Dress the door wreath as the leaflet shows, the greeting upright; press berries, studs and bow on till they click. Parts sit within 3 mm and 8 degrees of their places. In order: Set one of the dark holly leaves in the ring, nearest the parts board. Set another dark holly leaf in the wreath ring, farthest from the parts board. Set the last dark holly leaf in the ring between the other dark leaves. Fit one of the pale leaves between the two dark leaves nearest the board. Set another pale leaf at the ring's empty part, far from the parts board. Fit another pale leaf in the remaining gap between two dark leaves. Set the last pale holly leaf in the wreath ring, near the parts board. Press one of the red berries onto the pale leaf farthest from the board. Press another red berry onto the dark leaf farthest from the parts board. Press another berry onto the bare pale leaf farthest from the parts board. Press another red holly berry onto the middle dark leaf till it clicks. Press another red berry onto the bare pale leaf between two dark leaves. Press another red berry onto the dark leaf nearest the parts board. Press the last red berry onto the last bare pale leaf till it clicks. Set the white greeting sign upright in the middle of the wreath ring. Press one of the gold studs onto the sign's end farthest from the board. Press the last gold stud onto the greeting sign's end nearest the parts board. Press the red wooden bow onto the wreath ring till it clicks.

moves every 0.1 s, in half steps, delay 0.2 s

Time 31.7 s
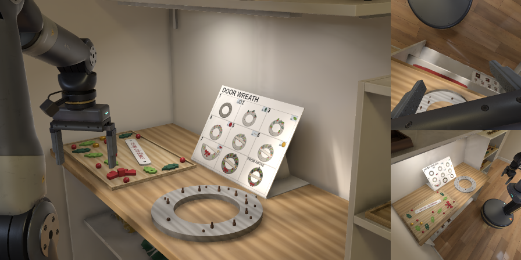C517 R438595494500600500403500523110e428501420

hold
B501501499
B503505497
R500500500 B507510494
B511515490
B514519486
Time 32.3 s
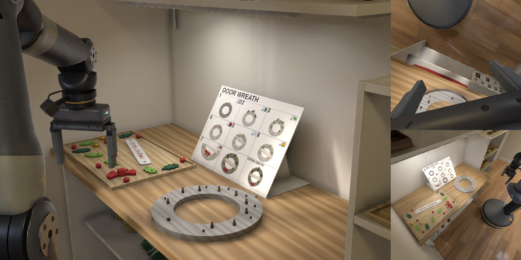C517 R437595496500600500403500524110e426501421

B517524484
B520529481
B523532478
B526536475
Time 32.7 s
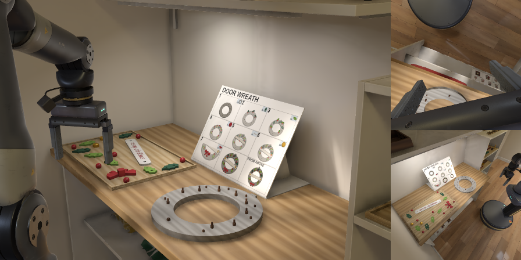C517 R434595503500600500404500528110e421501428

B530540472
B532544470
B534547468
B536549466
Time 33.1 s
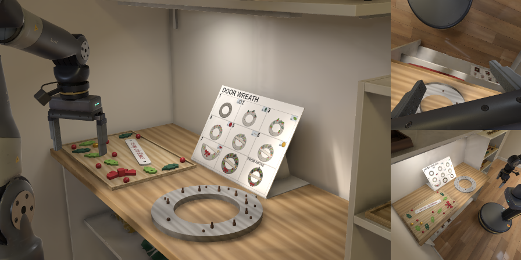C517 R429595518500600500407500536110e411501443

B538551464
B540554463
B541555462
B543557460
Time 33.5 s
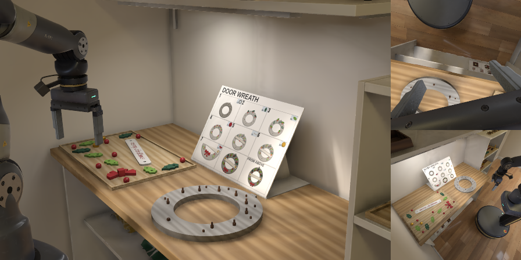C517 R424595538500600500411500545110e398501464

B543557460
B544559459
B544559460
B544558460
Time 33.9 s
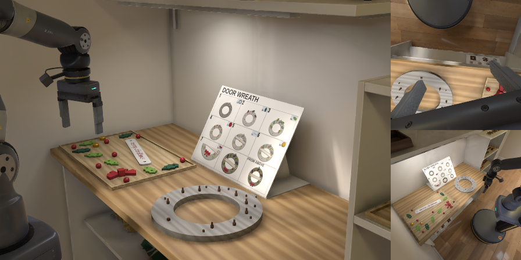C517 R421595561500600500417500556110e387501491

B543557460
B542557460
B541556461
B540554463
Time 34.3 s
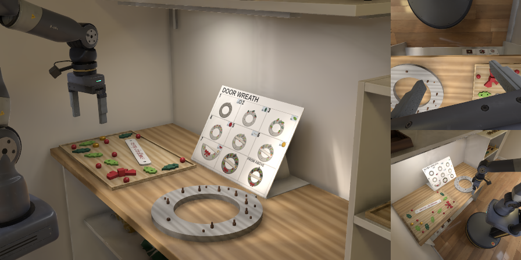C517 R421595589500600500425500567110e377501527

B539552464
B537550465
B535547467
B532544470
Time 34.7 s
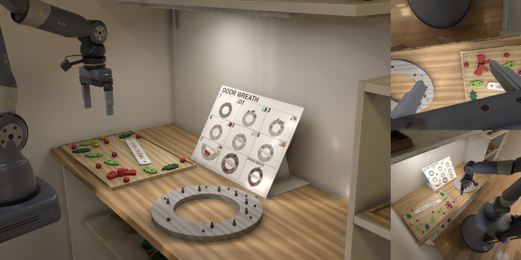C517 R423595608500600500432500574110e374501548

B529540473
B527536475
B524533477
B521530480
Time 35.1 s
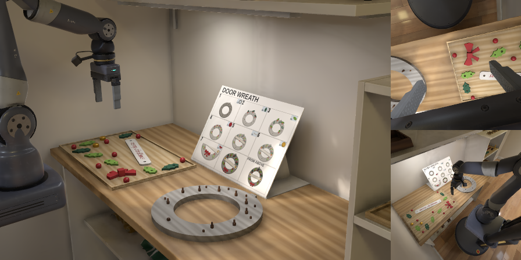C517 R427595627500600500440500580110e372501575

B518525483
B514520486
B511515489
B508511493
